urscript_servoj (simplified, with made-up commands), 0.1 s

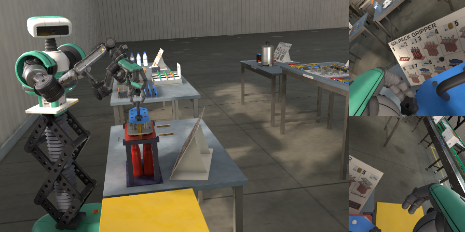R joints 72 51 -43 96 51 -94 40, 565 -301 483, 1 -1 -100, 98 -21 1, 46, tips 15 16 124, 24 78 125, 6 77 125, -10 40 66, -21 39 59. L joints 47 -15 -44 84 -15 -113 63, 497 -75 351, 0 0 -100, -89 -45 0, 24, tips 15 -26 124, 24 -64 125, 7 -65 125, -10 -43 56, -22 -41 51. Torso joints 356. Base. Camera 1010 -1846 799, -17 95 -28, 99 16 -5
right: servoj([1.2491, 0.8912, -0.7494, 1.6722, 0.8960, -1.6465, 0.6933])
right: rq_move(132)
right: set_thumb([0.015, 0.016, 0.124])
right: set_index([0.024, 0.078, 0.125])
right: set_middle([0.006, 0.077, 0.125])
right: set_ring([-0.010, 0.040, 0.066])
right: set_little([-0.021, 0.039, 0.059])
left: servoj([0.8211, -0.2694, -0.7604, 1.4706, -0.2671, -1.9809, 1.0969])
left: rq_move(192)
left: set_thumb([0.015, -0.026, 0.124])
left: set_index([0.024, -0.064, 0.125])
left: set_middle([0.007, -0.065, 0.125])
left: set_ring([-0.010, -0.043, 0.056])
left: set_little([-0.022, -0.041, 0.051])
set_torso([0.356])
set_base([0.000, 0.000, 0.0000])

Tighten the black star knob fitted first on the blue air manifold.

right: rq_move(133)
right: set_thumb([0.014, 0.017, 0.124])
right: set_index([0.023, 0.078, 0.125])
right: set_ring([-0.010, 0.040, 0.065])
left: servoj([0.8205, -0.2700, -0.7596, 1.4689, -0.2671, -1.9792, 1.0971])
left: rq_move(232)
left: set_thumb([0.018, -0.048, 0.118])
left: set_index([0.022, -0.053, 0.121])
left: set_middle([0.006, -0.055, 0.122])
left: set_ring([-0.010, -0.042, 0.056])
left: set_little([-0.021, -0.041, 0.052])
set_base([0.000, 0.000, 0.0001])
